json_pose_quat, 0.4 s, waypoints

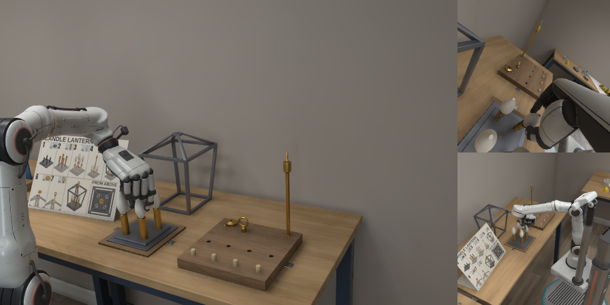R 504 129 110, 0 1 -100, 19 -98 -1, 16, tips 16 41 176, 22 92 178, 9 64 89, -14 61 80, -31 60 72. Base. Camera -231 -965 680, 69 65 -31, 67 -74 -6
{"arm": {"position": [0.504, 0.129, 0.110], "rotation": [0.005, -0.995, -0.097, -0.003], "gripper": 0.016, "thumb": [0.016, 0.041, 0.176], "index": [0.022, 0.092, 0.178], "middle": [0.009, 0.064, 0.089], "ring": [-0.014, 0.061, 0.080], "little": [-0.031, 0.060, 0.072]}, "base": [0.000, 0.000, 0.000]}

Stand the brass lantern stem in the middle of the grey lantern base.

{"arm": {"position": [0.504, 0.129, 0.114], "rotation": [0.005, -0.995, -0.096, -0.002], "gripper": 0.024, "thumb": [0.019, 0.035, 0.176], "index": [0.021, 0.098, 0.178], "middle": [0.009, 0.063, 0.099], "ring": [-0.014, 0.057, 0.086], "little": [-0.031, 0.057, 0.080]}}
